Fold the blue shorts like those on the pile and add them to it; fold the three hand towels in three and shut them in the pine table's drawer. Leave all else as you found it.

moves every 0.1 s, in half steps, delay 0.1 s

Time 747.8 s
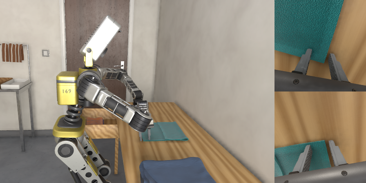C514 R520650537512599501402512487040e508589465 L512650599511599502402511487040e472571657

hold
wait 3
R502504501501500498480 L500506500500500500480
hold
hold
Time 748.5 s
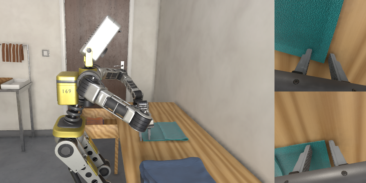C514 R520650537512599502402512487040e508589465 L512650599511599502401511487020e472571657

hold
L502504501
R500502500
hold
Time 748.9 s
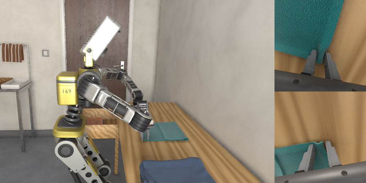C514 R520650537512599502402512487020e508589465 L512650599511599502401511487020e472571657

R501502498
hold
R500504500 L502506501
hold
hold
L502504501
hold
hold
hold
L502506501
hold
hold
L502504501
hold
hold
hold
L502506501
hold
hold
L502504501
hold
hold
hold
L502506501
hold
hold
L502504501
hold
hold
L502506501
hold
hold
L502504501
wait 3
L502506501
hold
hold
L502504501
hold
hold
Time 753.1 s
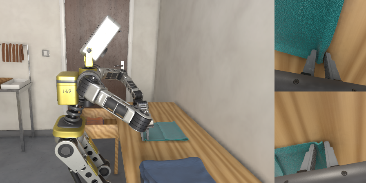C514 R520650537512599502402513487020e508589464 L512650599511599502401511487020e472571657

L502506501
R500504500500500500490 L502506501501500498490
R500504500500500500490 L502504501501500498490
R500504500499500502495 L499506502500500500495
R500504500499500502495 L499506502499500502495
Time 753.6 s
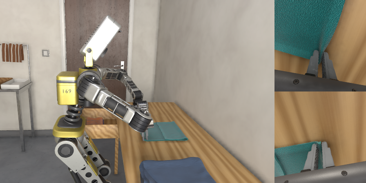C514 R520650537513599502402513487005e508589465 L512650599512599502402513487005e472571657

hold
hold
hold
R500504500500500500490 L499506502502500501490
hold
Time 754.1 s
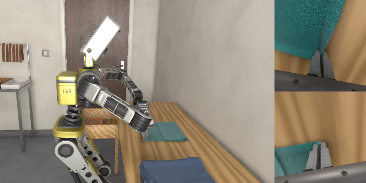C514 R520650537512599502402513487004e508589465 L512650599512599501402512487005e472571657

hold
L497508501
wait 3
R500494500 L499496502499500502500
R503482499499500502500 L501484503
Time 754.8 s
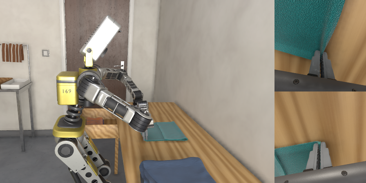C514 R520649537512599502402513487004e508589465 L512649599512599502402512487004e472571657

R504476500 L503476502
R506472502 L504474500
R512468503 L512470503
R519466503501500498500 L521464504499500497500
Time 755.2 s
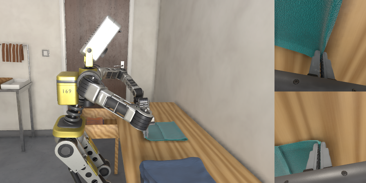C514 R522643537512599501402512487004e510587465 L514644599512599502402512487004e472569658

R522464502 L524464503
R525464502499500497500 L524464503501500498500
R525464502500500496500 L525464502502502497500
R524466503500500496500 L527464503500502496500
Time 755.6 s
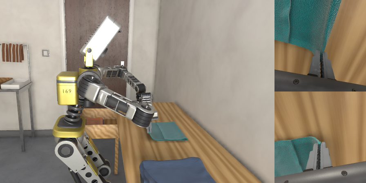C514 R527636538514599502402514487004e511583465 L519636600514599502402514488004e472565657

R531470503500500496500 L531470503500500496500
R537476505500502496500 L537478505500500496500
R540482504500502496500 L542482505500500496500
R540482504500500496500 L542482505500500496500e514484490
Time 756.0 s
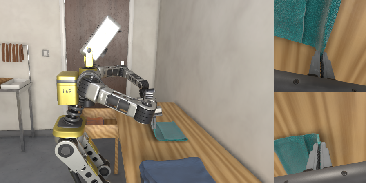C514 R534630539517599502402517488004e513580467 L527630601517599502402517488004e474563656

R540482504502500494500 L543482504502502494500e514484490
R538482503502500494500 L538482503502502494500
R522488502 L524488503
R506496502
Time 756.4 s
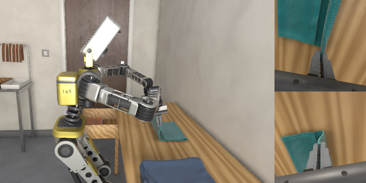C514 R541627540520598503403520488004e514578468 L534627602520598502403520489004e476561654

hold
hold
hold
R519500500499500497500 L518500502499498497500
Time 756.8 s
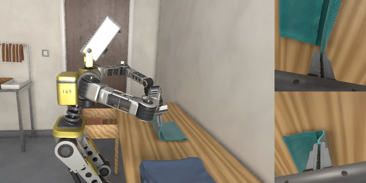C514 R542626540520598503403520488004e514578468 L534627602520598502403520489004e476561654

R537500502499500494500 L534498503
R544500505 L541498502500500496500
R544498505500500496500 L541498502500500496500
R543496504500500496500 L543498504500498496500
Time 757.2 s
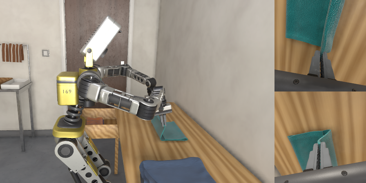C514 R550626541522597503403522488004e515577471 L542626602522597502403522488004e479561651

R544500502499500494500 L541500502500498496500
R541510502500498493500 L538508503502498494500
R536518504 L536518504502500494500
R534522503500500496500 L535522505502500494500
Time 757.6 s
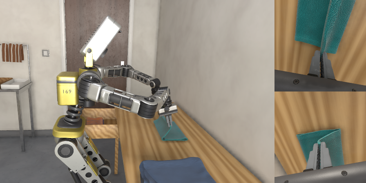C514 R559628541525597503404525487004e516577474 L551628603525597503404525487004e482563647

R534522503502500494500 L536522504
R533524504502500494500 L534522503500500496500
R534524503502500494500 L534522503500500493500
R529522502 L528524504
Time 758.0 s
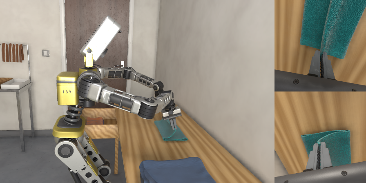C514 R567634542529596503405529488004e516579477 L559634604529596503405529487004e485566643

R521522501500500496500 L521524501500500496500
R518522502500500496500 L518522502500500496500
R518522502500500496500 L518522502500500496500e509506487
R518522502500500496500 L519522503500500496500
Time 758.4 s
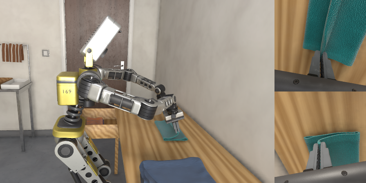C514 R571639543531595504406532488004e516581479 L563639604531595504406531487004e487569641

R518522502 L518522502500500496500
R513520501499500497500 L513520501
R509514501 L509514501
R507512500 L506510502
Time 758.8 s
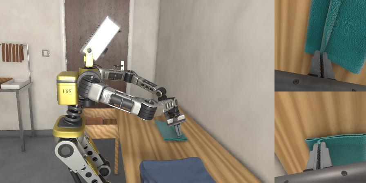C514 R573642543532595503406533488004e516582481 L565642605532595504406532487004e488571638

R507512500 L506510502
L504508500
hold
hold
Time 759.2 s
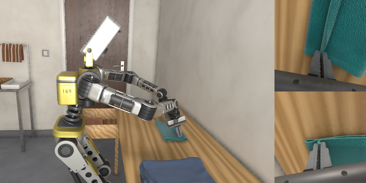C514 R574644543532595503406533488004e515583482 L566644605532595504406533487004e488572637

hold
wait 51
R502500501502500501518 L502500501502500501518
R503500502503500499528 L503500502503500499528
R510496504500500496500 L508496503500500496500
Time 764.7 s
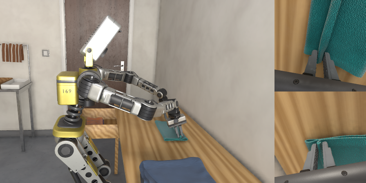C514 R575644543532595504406533488032e515583482 L566644605532595505406532488032e489572637

R512490503500500493500 L513490501500500493500
R512484503503498492500 L515484502501500491500
R512482500502500494500 L513482501
R513482501500500496500 L511480502500500496500
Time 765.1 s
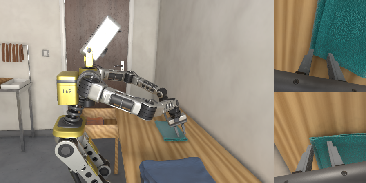C514 R577641544537593505408537488032e516582482 L569641605537593505408537488032e488571637

R510480504500500496508 L511478502500500496508
R504470500500500500500 L504470500500500500500
R497458498500500504500 L497460498500500504500
R494452498498500506500 L494454498500500507500
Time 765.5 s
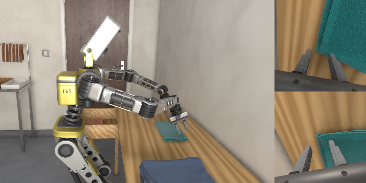C514 R578634544537593505408537488040e517579482 L570634605537593505408537488040e489568638

R493458500498500506500 L494456498500500507500
R494474501500500504500 L496474500
R497492501 L498492499
L500500500
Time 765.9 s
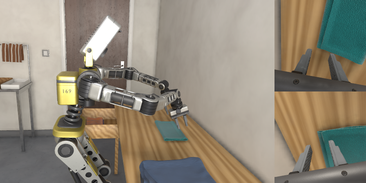C514 R577628544534594505407534488040e517576482 L569628605534594505407534488040e489565638

hold
R500500500500498500514 L500500500498498499514
R497498501497486501500 L497500501494486501500
R496498500494472501500 L493500500491474504500e505494496
R494498501493466500500 L492498497490468505500
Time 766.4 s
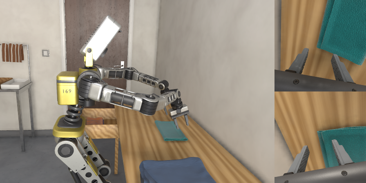C514 R577628544534594506408534481054e517575481 L569628605533594505408533480054e489565638

R493498500493466500500 L494498498488466504500
R493498500494466501500 L491498499487466506500
R494498498494466501500 L491498499488468507500
R493498500494466501500 L494498498490468505500
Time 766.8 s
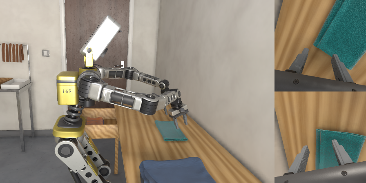C514 R575628544531595510416532456054e517575479 L567628605528596504415527455054e489565637

R493498500493466500500 L494498498488466504500
R493498500493466500500 L491498499488466504500
R493496500494466501500 L491498499488468504500
R493496500494466501500 L494498498488468504500
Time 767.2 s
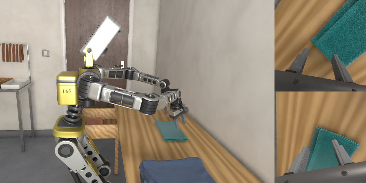C514 R574627544528595513430529435054e517574478 L565627605524597502428519433054e489566638

R493498500494466501500 L494498498490468505500
R493504500494466501500 L492504497490468505500
R494508498493466500500 L492508497488468504500e498500503
R493512500493466500500 L494510498488466504500
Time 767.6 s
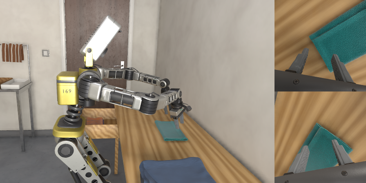C514 R572627544524596515449526418054e517573477 L564628604521598499446511417054e489566638

R493512500494466501500 L494510498490466505500
R493514500494466501500 L492514497490468505500
R491512499494466501500 L492512497488468504500
R491510499493466500500 L494510498488468504500
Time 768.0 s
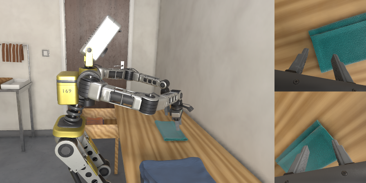C514 R570630544519597517475521406054e517574477 L562630604518598495471500404054e488568638

R491510499493466500500 L494510498488468504500
R493512500494466501500 L492512497490466505500
R494512498494466501500 L492512497490466505500
R494512498496466500500 L495510497488468504500
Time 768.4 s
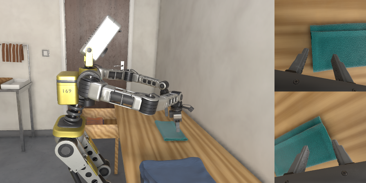C514 R569632544515598516497517401054e517574478 L561633603516598491493492401054e487570639

R493510500496468500500 L494510498488470504500
R496506500496480500500 L497508498493482503500
L499502497497494501500
hold
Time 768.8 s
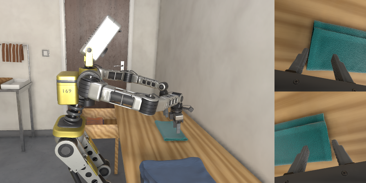C514 R568634544512598516515514402054e517575478 L560634603516598488511486402054e487572640

L500500500500500500500
R500504500 L500502500
R500516500501502503500 L500516500499500502500e502500497
R500532500 L500530500498500503500
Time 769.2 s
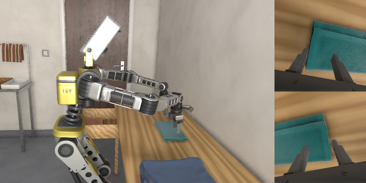C514 R568635543511598516515514402054e517575479 L560636603515598487511485402054e487572640

R499538502502500504500 L502536501
R499538502 L502538501498502503500
R499538502502500504500 L502538501
R501536503502500504500 L500534500498500503500
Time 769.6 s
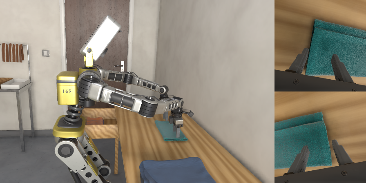C514 R568643544509598517514515402054e516579480 L560643603513598486511484402054e487576637

R499522502 L500522500
hold
hold
hold
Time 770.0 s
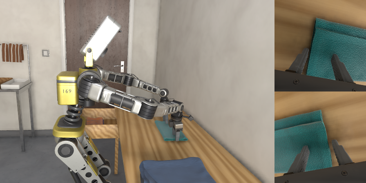C514 R568647544508598518514516402054e516581481 L560646603512598485511484402054e488577636

hold
R502500501 L500504500
R502504501 L501506498
R502506501 L501508498
R500506500 L501508498
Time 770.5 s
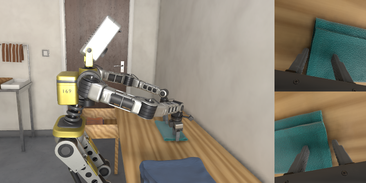C514 R568647544508598518514516402054e516581481 L560647603512598485511484402054e488578636

R500506500 L499510497
R499506502 L501510498
R501506503 L501508498
R502508501 L501510498
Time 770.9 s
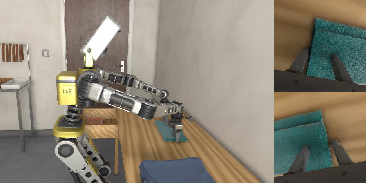C514 R568648544508598518514516402054e516582482 L561649602512598485511484402054e488579635

R502508501
R500508500
L501508498
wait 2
R502508501
hold
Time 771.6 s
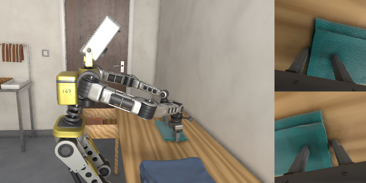C514 R568649544508598517514516402054e516582482 L561649602512598486511484402054e488579635

hold
R500506500
hold
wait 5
R501506503500500500492 L501508498498500499490
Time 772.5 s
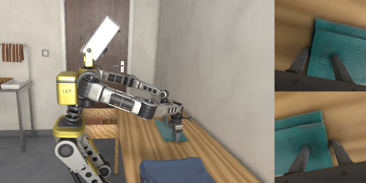C514 R568649544508598517514516402054e516582482 L561649602512598486511484402054e488579635

R500506504 L502508494498500499490
R500506507500500500490 L501508491498502499490
R500506507502500501490 L501506491
R500504507500500500494 L500506493500500500490
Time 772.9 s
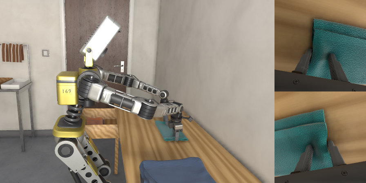C514 R568649546508598518514517402036e516582483 L561649601513598485511484402040e488579634

R499504509 L501508491
R500506507499500502490 L500508493501500503491
R499506509499500502490 L499508490
R498506506499500502493 L500510493502500501490
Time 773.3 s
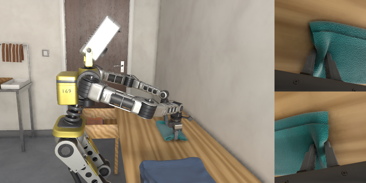C514 R568649547508598518514517402020e516582485 L561649599512598485511484402022e489579633

R497506508500500500500 L501510491
R498506506500500500493 L501510491500500500493
R500506507 L499510490
R500508507499500502495 L499512494499500502494
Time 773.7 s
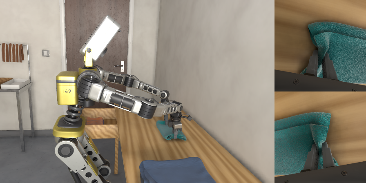C514 R567649549508598518514517402011e516582486 L561648598513598485511484402011e489579633

R498506506499500502495 L499510494501500503494
R501506503500500500495 L500510500502500501495
R499506502 L500510500502500501495
L500510500500500500495
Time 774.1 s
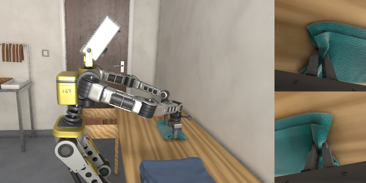C514 R567649549508598518514517402010e516582486 L561648597513598485511484402010e489579632

hold
hold
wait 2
R500496500497500501500 L497500501501502503500
R500484500 L497490501
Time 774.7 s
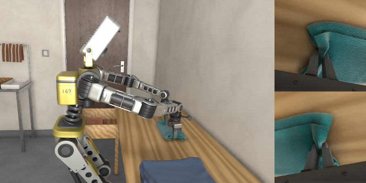C514 R567648549508598518514517402010e516582486 L561648597512598485511483402010e489579632

R500476500497500501500 L499482502503500502500
R498472499497500501500 L499476502
R497468498497502501500 L496472500502502501500
R494466498496502500500 L496468500502502501500
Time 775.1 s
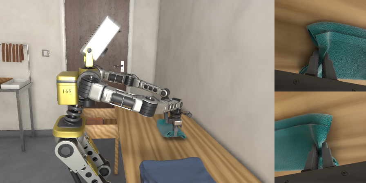C514 R567643549508598516514515402010e517579485 L561643597511598486511485402010e489576633

R492464497496504500500 L497464498504502500500
R492466495496504500500 L497464498504504500500
R493466496 L498464499
R494468498497502501500 L497468498502502501500
